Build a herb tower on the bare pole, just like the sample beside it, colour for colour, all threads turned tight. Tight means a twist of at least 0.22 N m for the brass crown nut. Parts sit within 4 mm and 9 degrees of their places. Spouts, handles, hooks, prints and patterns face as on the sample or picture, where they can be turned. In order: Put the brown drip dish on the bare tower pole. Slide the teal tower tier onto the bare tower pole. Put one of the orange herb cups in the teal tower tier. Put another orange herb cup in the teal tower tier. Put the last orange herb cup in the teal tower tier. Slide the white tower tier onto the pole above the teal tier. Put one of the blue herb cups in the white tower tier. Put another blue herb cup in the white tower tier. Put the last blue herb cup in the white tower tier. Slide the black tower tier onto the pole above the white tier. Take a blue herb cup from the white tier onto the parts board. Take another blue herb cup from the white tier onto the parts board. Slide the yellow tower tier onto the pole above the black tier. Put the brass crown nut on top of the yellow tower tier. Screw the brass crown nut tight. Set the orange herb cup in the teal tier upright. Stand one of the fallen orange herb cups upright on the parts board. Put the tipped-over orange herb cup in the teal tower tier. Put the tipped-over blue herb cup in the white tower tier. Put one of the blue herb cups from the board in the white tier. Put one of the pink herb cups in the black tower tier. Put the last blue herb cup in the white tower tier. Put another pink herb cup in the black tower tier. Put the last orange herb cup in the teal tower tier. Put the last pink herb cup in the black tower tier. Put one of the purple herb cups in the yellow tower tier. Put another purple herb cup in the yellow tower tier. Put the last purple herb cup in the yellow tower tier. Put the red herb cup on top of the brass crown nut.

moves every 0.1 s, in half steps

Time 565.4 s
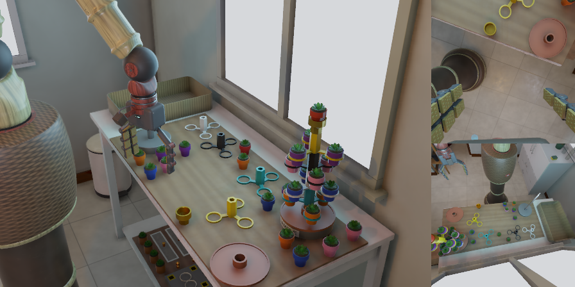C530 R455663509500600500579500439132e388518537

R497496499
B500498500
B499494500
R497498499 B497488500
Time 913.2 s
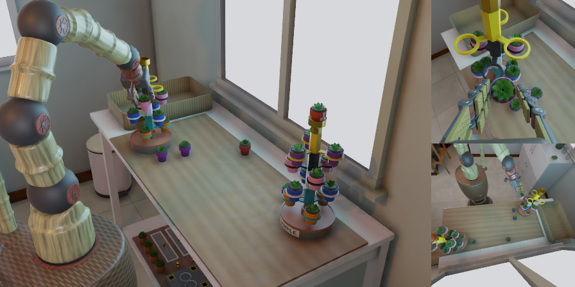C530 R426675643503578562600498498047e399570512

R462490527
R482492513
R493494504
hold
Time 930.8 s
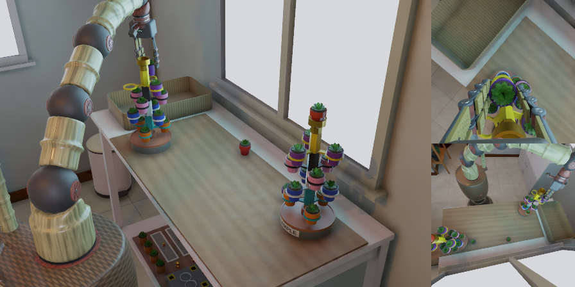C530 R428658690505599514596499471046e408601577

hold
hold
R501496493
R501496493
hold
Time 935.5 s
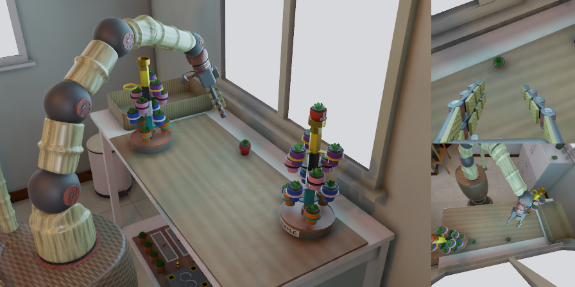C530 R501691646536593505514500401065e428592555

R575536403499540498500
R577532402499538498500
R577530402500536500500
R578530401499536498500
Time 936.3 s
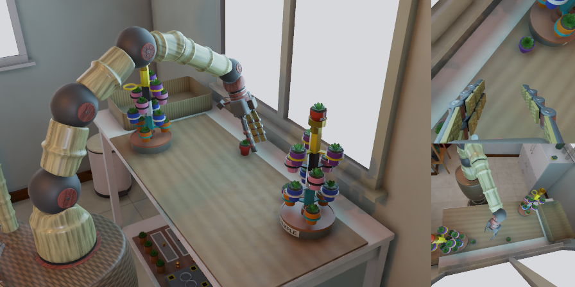C530 R534705607534593487463500407066e444596546

R577530402499536498500
R575532403499534498500
R574536406499530498500
R566540416499522498500
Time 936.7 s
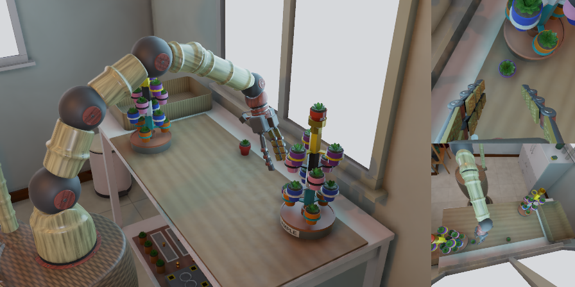C530 R549713587530593479443500418065e454601542

R556542432499514498500
R536534456499506498500
R521522474
R506506490
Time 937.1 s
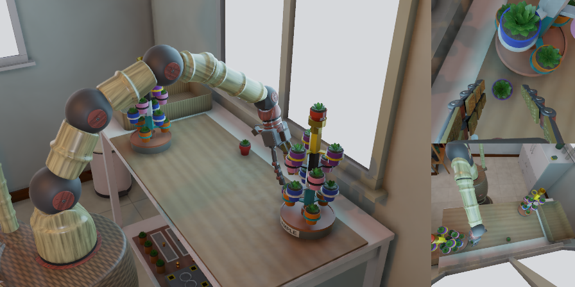C530 R557720579529593477439500421066e461606540

hold
hold
hold
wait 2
R496496502
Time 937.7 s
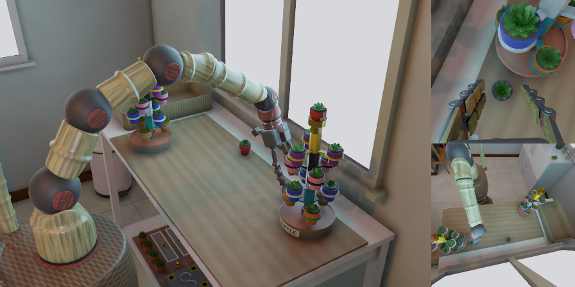C530 R557720579530593477439500421066e461606539

R495496504
R494496505
hold
hold
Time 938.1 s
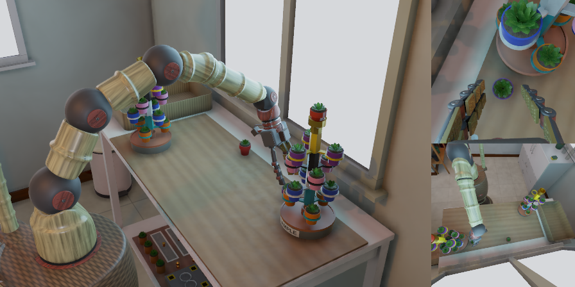C530 R556720580530593477439500421066e461606540

hold
R499508498
R501520497
R500540496501502502500
R500550496500502500495
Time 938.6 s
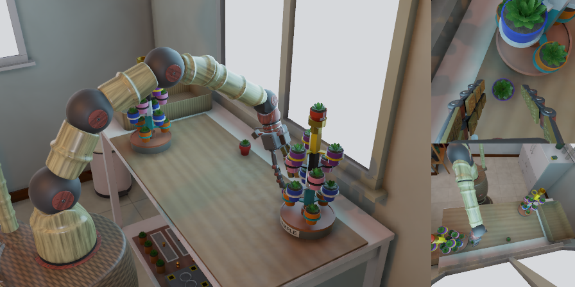C530 R557724580530593477439500421066e463609541

R500546496
R499528498
R499510498
hold
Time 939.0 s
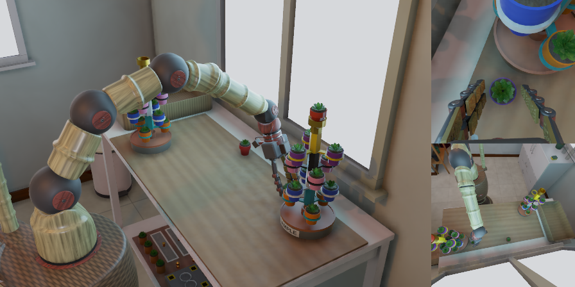C530 R557732579529593477438500421063e465612542

hold
R497494499500500500484
hold
hold
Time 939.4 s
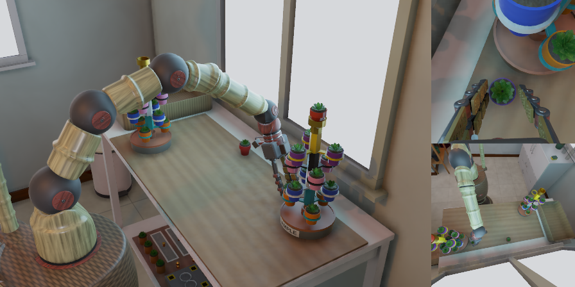C530 R557731579529593477438500421050e465612542

hold
hold
hold
R495484503500498500497
R491468509500496500500
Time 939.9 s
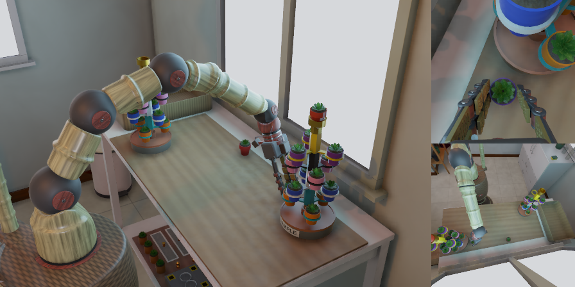C530 R557730580530593477439500421047e464612542

R481440520500492500500
R469418528500486500500
R455398540502482499500
R441392547500478500500
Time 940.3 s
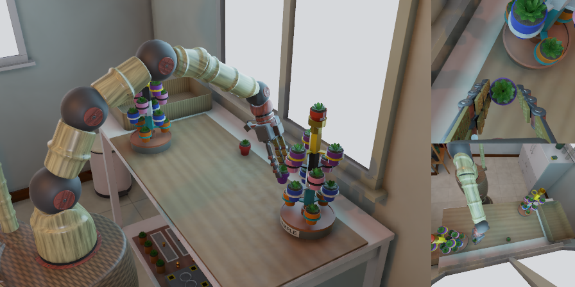C530 R550714586532593481448501415046e457603540

R425398552500476500500
R415406553498474501500
R403420552499472503500
R396428551499472503500
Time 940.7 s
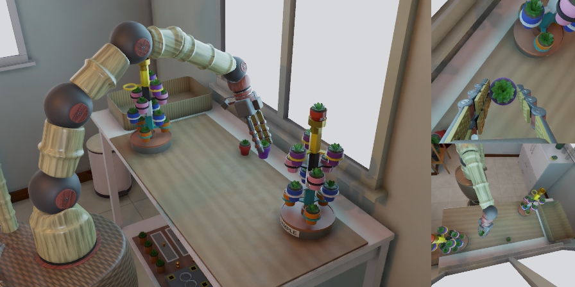C530 R533696597535593487465500406046e443590538

R391438551501472502500
R387442551500472500500
R387446551499472503500
R387446551499472503500
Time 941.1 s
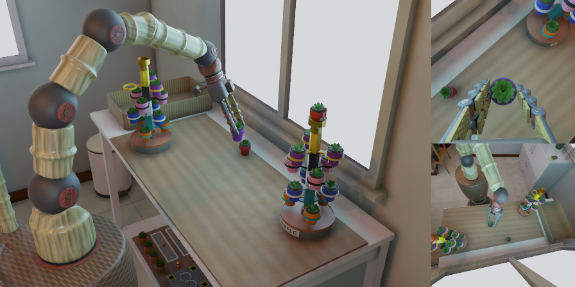C530 R510684607537593494484500401046e428581534

R387444551499472503500
R386444549501472502500
R388442548501472502500
R390442548501472502500
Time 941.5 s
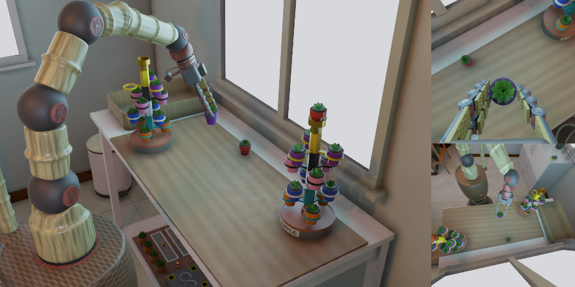C530 R487673617538592501504500400046e415575530

R388442548499472503500
R388442548499472503500
R388440548501472502500
R388442548501472502500
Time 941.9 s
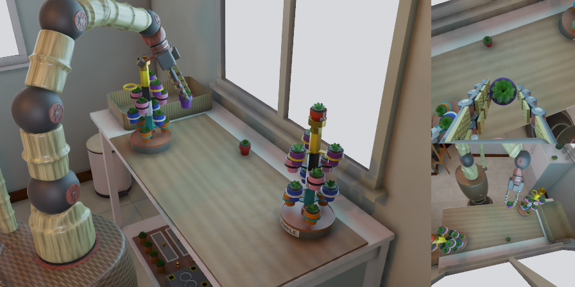C530 R464662627537592508523499403046e406571526

R389442550501474502500
R387442551498478501500
R388446553498480501500
R387448556501482502500
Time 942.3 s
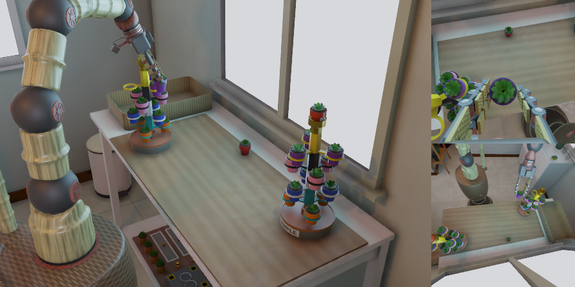C530 R441651638536592513538499408046e400570526

R388450557501486502500
R387452560501490502500
R390462565501494502500
R396476569
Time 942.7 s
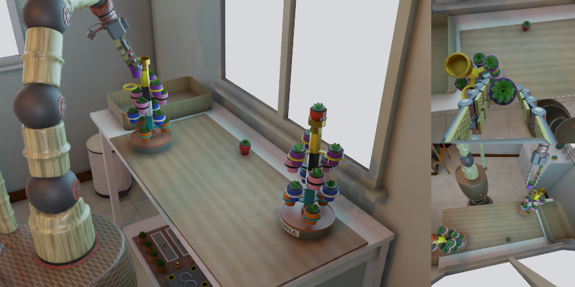C530 R418643650534593516544499410046e395571533

R417504572
R441530571
R470558566
R491566558
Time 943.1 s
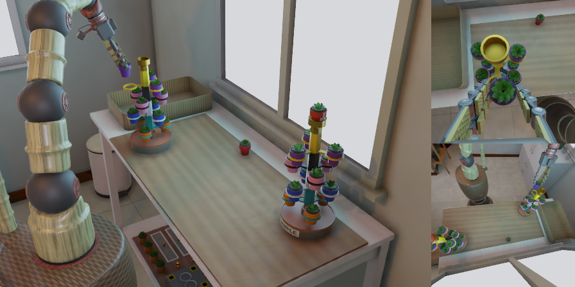C530 R407650665534593515544499410046e390578548

R503556538
R508536521
R505514506
hold
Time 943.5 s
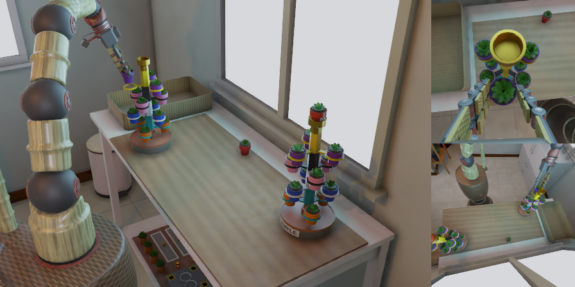C530 R408657670534593516544499410046e390582554

hold
hold
R501498497
R502498495
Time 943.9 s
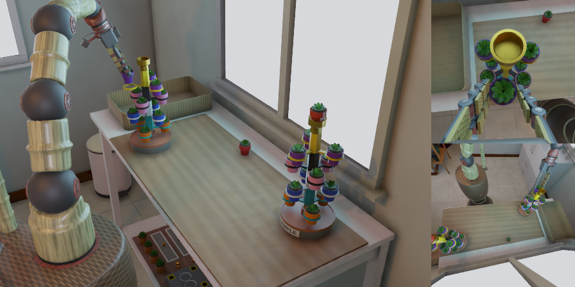C530 R408657670534593516544499410046e390582554

R505498493
hold
hold
hold
R501512497499500498500
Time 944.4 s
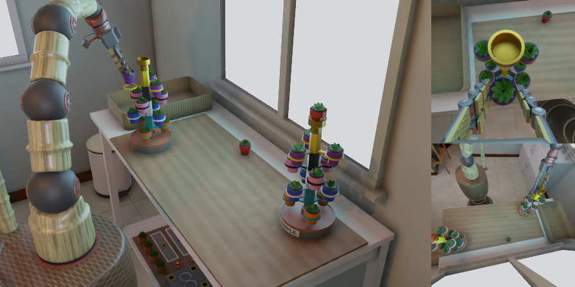C530 R409658669534593516544499410046e391582554

R501526497
R502534495
R502526495499500498500
R502522495
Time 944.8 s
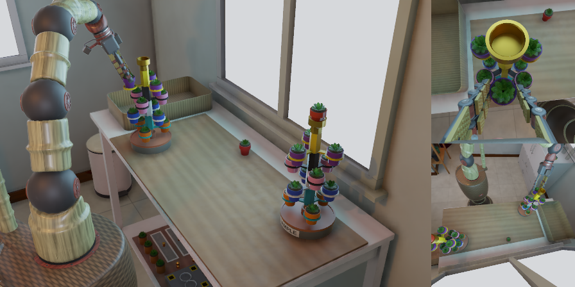C530 R409664669535592515544498410046e390583555

R500518496500500500500
R501514497
R501510497500500500515
hold
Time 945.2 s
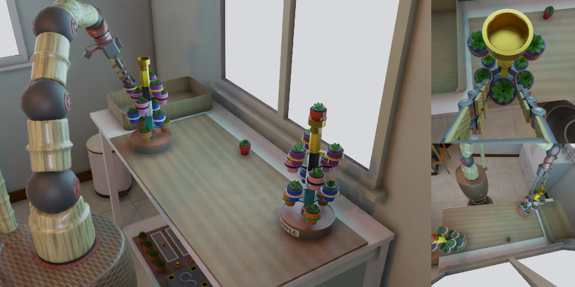C530 R409668669535592515544498410046e390584556

hold
hold
hold
hold
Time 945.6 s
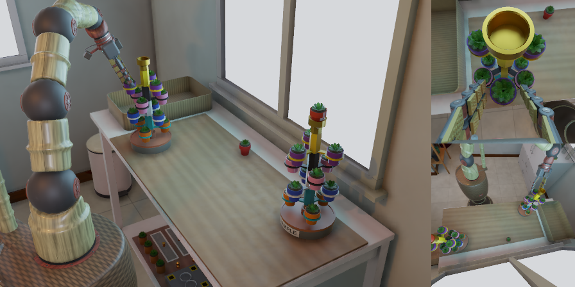C530 R409668669535592515544498410062e390584556

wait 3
R500496496
R500494496
hold
hold
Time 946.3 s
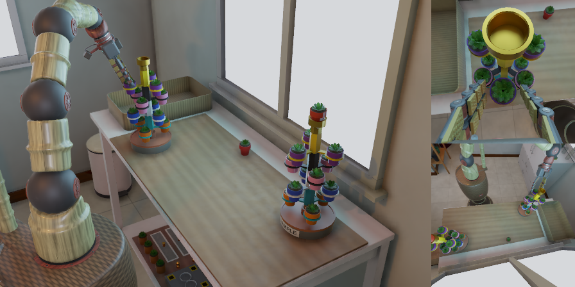C530 R409668669535592515544498410062e390584556

R500496496
hold
R498494496
R495486494
R489474487
R489454472
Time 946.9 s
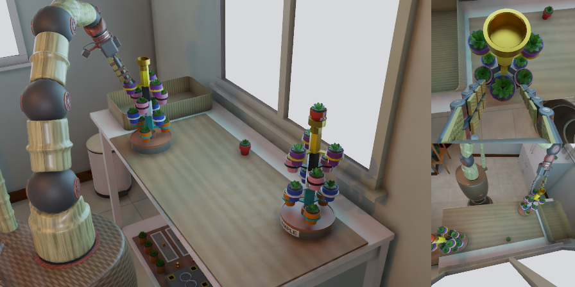C530 R408665668535592515544498410062e390583555

R497440453501498502500
R522440431501496502500
R552454414501494502504
R578474410498492501500
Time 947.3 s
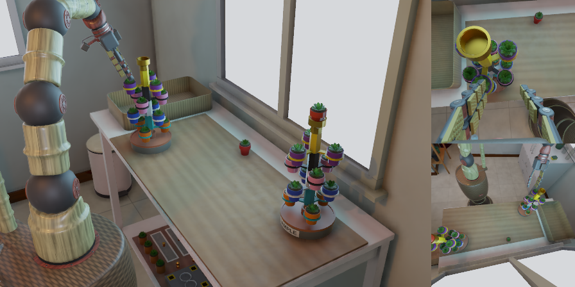C530 R414655654534593517547499412062e392575541

R594490414498492501500
R605510428498490501500
R612524443499490503500
R616542463498490501500
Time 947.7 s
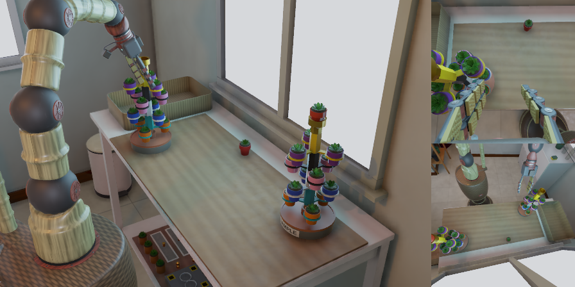C530 R436658641531593519553499415066e398570528

R615554484500492500500
R610566502500492500500
R607572514500492500500
R605574520500492500500
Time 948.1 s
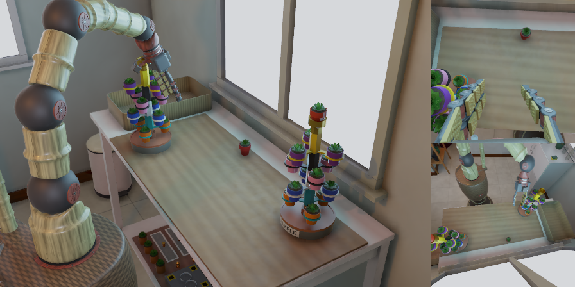C530 R458672643529594520558499419066e406574532

R604576522500492500500
R603574523500492500500
R603574523502492499500
R604574522502492499500
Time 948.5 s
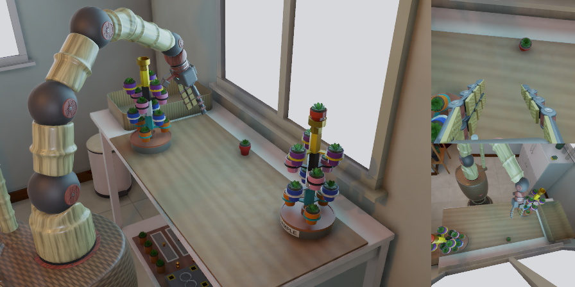C530 R479688648527594521563500422066e418582544

R606574521502492499500
R606574521502492499500
R605574520502492499500
R605574518502492499500
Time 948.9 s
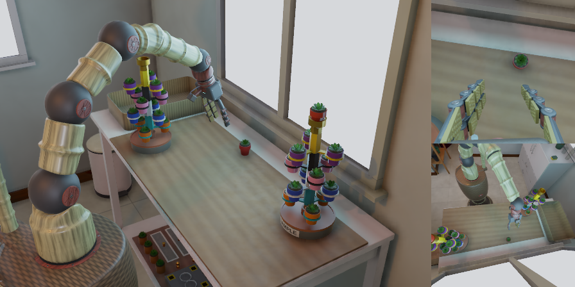C530 R501704652525594523567500426066e432594554

R603572514502494499500
R595566507502494499500
R579556501
R555538498502498499500
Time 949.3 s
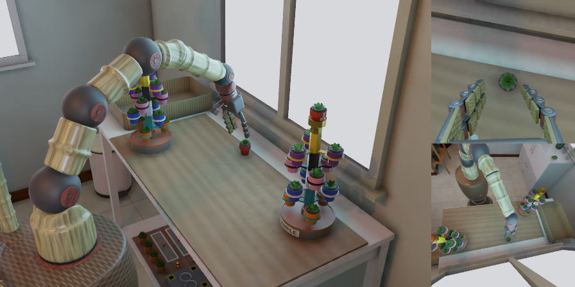C530 R519717654524594524570500428066e445607560

R534522497
R515506499
hold
hold
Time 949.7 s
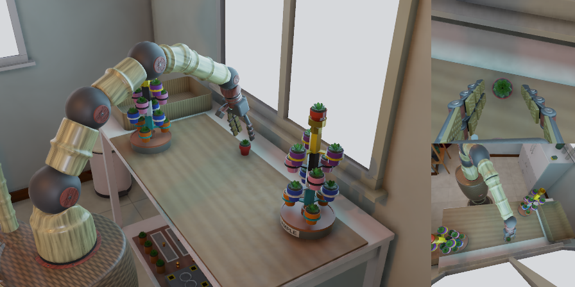C530 R522719654524594524570501428066e448610561

hold
hold
hold
R499498498
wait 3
R499508498
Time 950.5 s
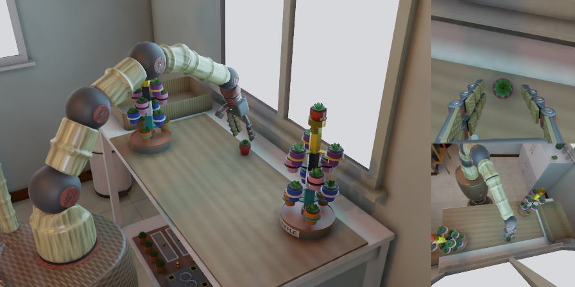C530 R522720654524594524570500428066e448611561

R499522498
R500542500
R501550502499500498494
R500544500
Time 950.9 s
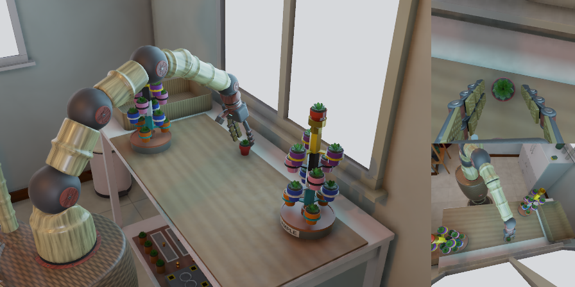C530 R522726655524594524570500428066e449615563

R500528500
R501510497
hold
hold
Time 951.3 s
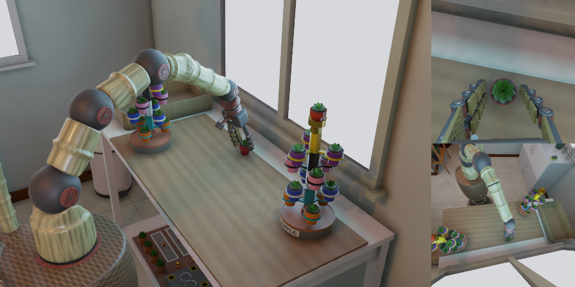C530 R523732655525594524570499428059e450617564

R498496496501500502485
R499498498
R501498497500500500500
hold
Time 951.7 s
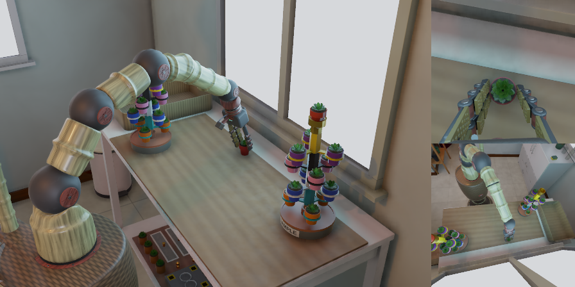C530 R523732655524594524570500428047e450617564

hold
hold
R500484500500500500497
R499466503
R494432510500498500500
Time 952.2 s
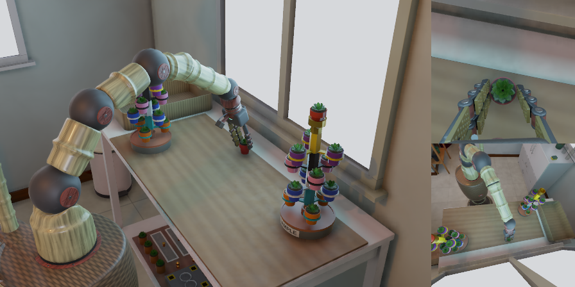C530 R523729655524594524570500428047e449616564

R482408513500496500500
R465386515500494500500
R447380515500492500500
R436376516500492500500
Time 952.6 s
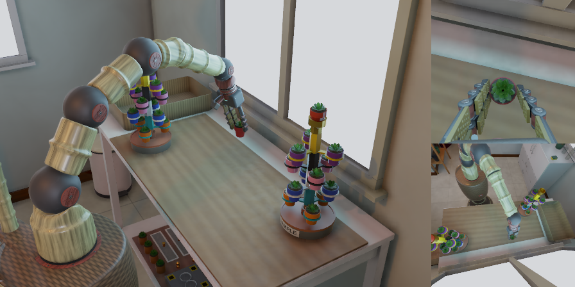C530 R516709659524594525573500431047e443606561

R429378515499492503500
R427382514499490503500
R424384513499490503500
R421384512498490501500
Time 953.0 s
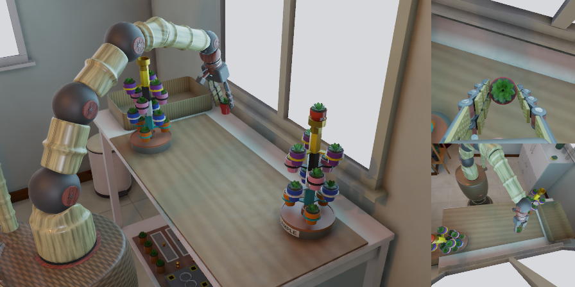C530 R501685662522594526577500436047e434594556

R419384511498490501500
R418386509499490503500
R416390510501492502500
R412392512501492502500
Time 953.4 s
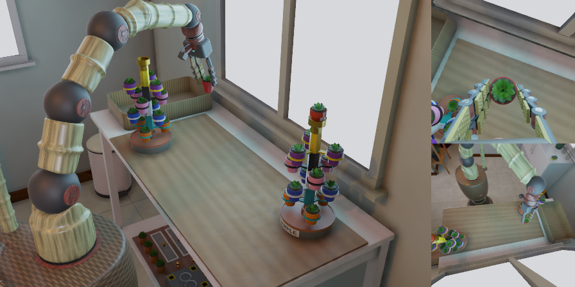C530 R484663664520594527581500441047e424586552

R410394511500492500500
R405398511500490500500
R402400513501492502500
R397408513501492502500
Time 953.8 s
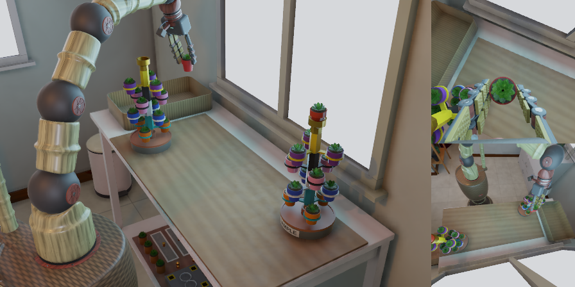C530 R465643667518594528584500446047e416580549

R392420515501494502500
R381442516500494500500
R374462520
R380486519500496500500
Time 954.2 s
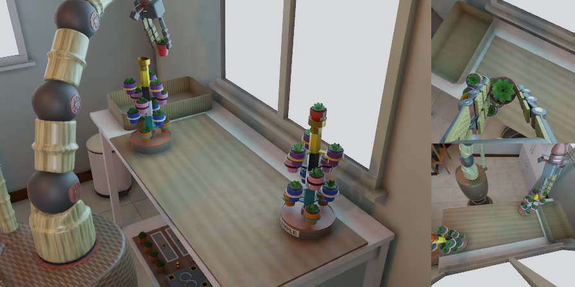C530 R441630671518594529586500449047e406577548

R397500517
R429506510
R457504503
R482500500
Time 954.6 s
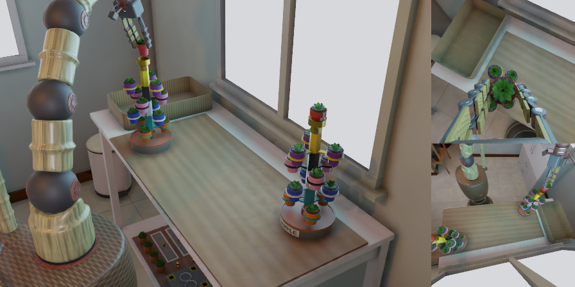C530 R425632674517594529587499450047e401577549

hold
hold
R500496496503500501500
hold
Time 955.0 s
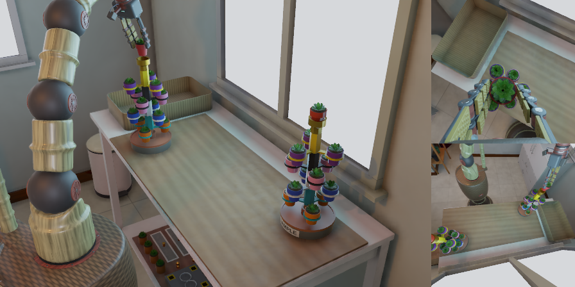C530 R424632674517594530587500450047e400577549

hold
hold
hold
R501498497
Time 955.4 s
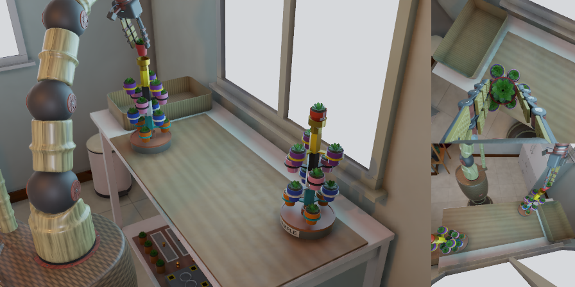C530 R424632674517594530587501450047e400577549

R502498495
hold
hold
hold
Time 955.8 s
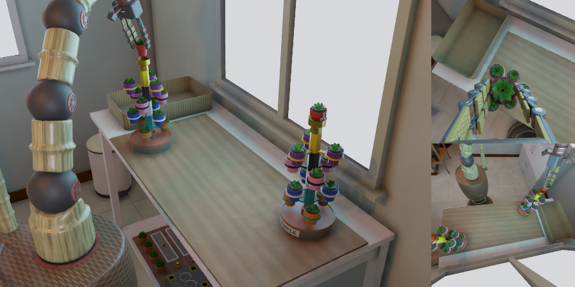C530 R424632674517594530587501450047e400577549

hold
R501508497
R498520496498500501500
R500526496
R501522497
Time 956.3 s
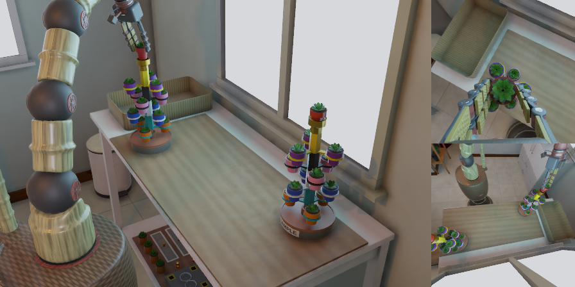C530 R424636674516594529587500450047e401578549

R500518496
R500514496
R500508496
R500504496500500500515
